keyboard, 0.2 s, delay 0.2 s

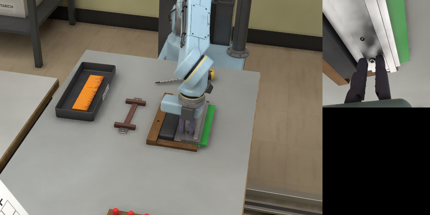R 98 872 1146, 0 100 0, 95 0 -31, 14. Camera 903, 1 57 82, 100 -3 0

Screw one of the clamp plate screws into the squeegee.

> a1 r1 w3 q24
